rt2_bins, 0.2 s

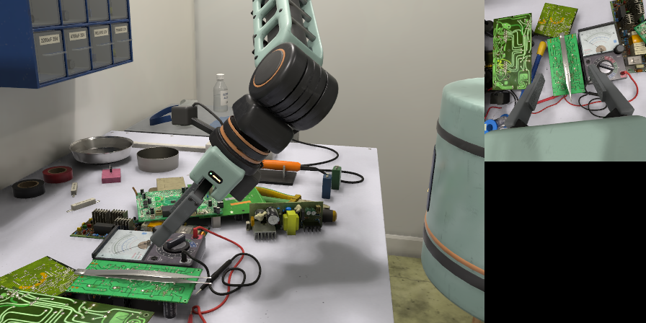R 393 347 116, 57 32 -76, 49 -87 0, 72. Camera -27 751 388, 57 -76 -31, -80 -60 0

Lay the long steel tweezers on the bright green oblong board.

1 128 128 128 128 128 128 25
